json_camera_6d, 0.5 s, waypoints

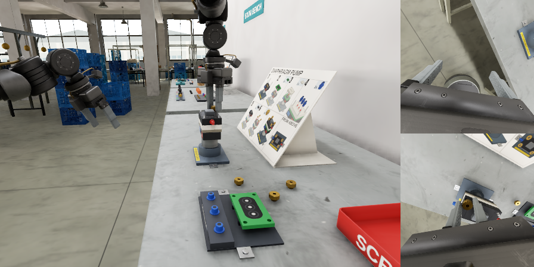R 46 -89 769, 2 96 29, 68 21 -71, 26. L -307 -33 758, 34 78 52, 80 5 -59, 110. Base. Camera 298, -2 -96 -29
{"right": {"position": [0.046, -0.089, 0.769], "rotation": [0.737, -0.212, 0.642, 0.676, 0.206, -0.708], "gripper": 0.026}, "left": {"position": [-0.307, -0.033, 0.758], "rotation": [0.488, -0.621, 0.613, 0.804, 0.048, -0.592], "gripper": 0.110}, "base": [0.000, 0.000, 0.000]}

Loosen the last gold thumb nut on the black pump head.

{"right": {"position": [0.046, -0.088, 0.768], "rotation": [0.959, -0.099, 0.265, 0.283, 0.277, -0.918], "gripper": 0.000}, "left": {"position": [-0.307, -0.033, 0.758], "rotation": [0.488, -0.621, 0.613, 0.804, 0.048, -0.592], "gripper": 0.110}, "base": [0.000, 0.000, 0.000]}
